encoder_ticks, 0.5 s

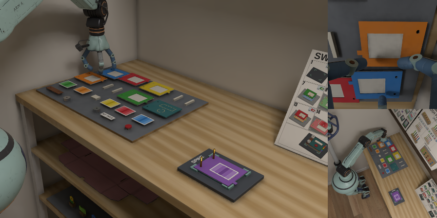R joints -27 56 60 -5 57 -33, 564 300 48, 0 0 -100, 46 89 0, 84, tips 0 -36 137, 31 18 137, -68 39 147. Torso joints 272. Base. Camera -264 -878 580, 64 62 -44, 70 -71 2
1739,2683,2726,1997,2700,1668,84,0,-36,137,31,18,137,-68,39,147,272,0,0,2048

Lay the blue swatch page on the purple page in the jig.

1742,2702,2719,2002,2692,1663,83,0,-36,137,30,17,137,-68,39,147,272,0,0,2048
